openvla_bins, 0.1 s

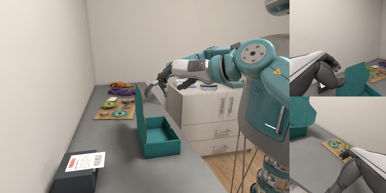R 78 -3 1134, -2 100 6, -98 0 -18, 96, tips 15 -20 119, 21 114 119, 4 114 121. L 86 -37 505, -23 41 88, 95 30 11, 31, tips 15 -24 124, 21 -70 125, 4 -70 125. Base. Camera 443, -3 -95 -32

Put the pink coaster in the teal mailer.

128 128 128 128 128 128 255 128 128 128 128 128 128 128 128 128 128 128 128 128 128 128 84 128 128 128 128 128 128 128 128 128 138 106 133
